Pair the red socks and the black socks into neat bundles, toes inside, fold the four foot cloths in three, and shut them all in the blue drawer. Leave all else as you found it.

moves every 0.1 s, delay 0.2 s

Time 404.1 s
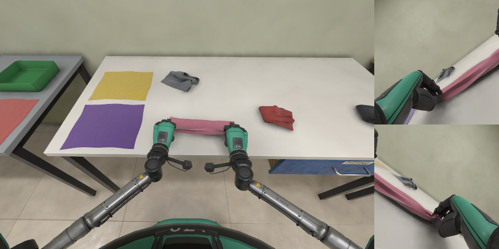C552 R542634343503571570503430571010t515538622i521561624m504563625r488563622l472564610e597593232 L485634346508571570491570430006t515462624i521441626m504441626r487439622l471437610e420601236 E500549

R500501500t500494501i500501500m500501500 Lt500503500i500499499m500497500
Ri500499500 Li500502500m500500501
Rt499494501 L500500500
R500501500t499493501 L500499500
R500501499
R500501499t499493501 L500499499
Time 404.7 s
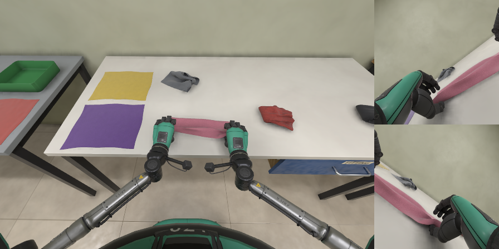C552 R542633343503571571504429571028t515527624i521570625m504570625r488569622l473572609e597593232 L485634346509571570491570430030t515476624i521431625m504431626r487431622l472428609e420601236 E500549

Rt499492501 L500498499
R500501499
Rt499492501
R500501499t499492501
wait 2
R500500496t500492501 L500498496
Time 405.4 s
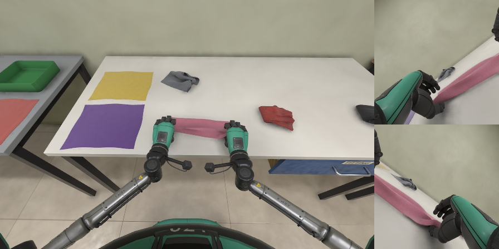C552 R542633343503571571504429571030t515525624i521570625m504570625r488569622l473572609e597593232 L485633346509571570491570430030t515476624i521431625m504431626r487431622l472428609e420601236 E500549

R500498492 L500496493
R500495489 L499494490
R500494488 L498493489
R500491489498500500500 L497492488498499500500e491497495
R500490489495499500500t500504500 L497490489495499500500
R501489491494498500500t500506499 L497489490494499501500
